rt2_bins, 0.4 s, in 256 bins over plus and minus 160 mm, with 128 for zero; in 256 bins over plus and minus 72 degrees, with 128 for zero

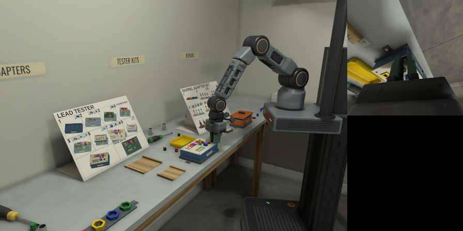R 464 245 61, 0 0 -100, -70 71 0, 13. Base. Camera 479 1469 540, 15 -95 -28, -99 -16 -1

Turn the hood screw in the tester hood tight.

0 128 128 128 127 128 217 221 128 128 128
